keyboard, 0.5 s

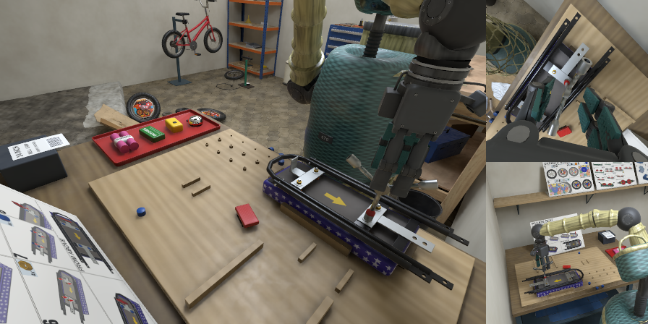R 252 235 333, 0 100 0, -41 0 -91, 54. Camera 415, 3 56 83, 100 -5 0

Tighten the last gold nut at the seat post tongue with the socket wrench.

> r26 q51
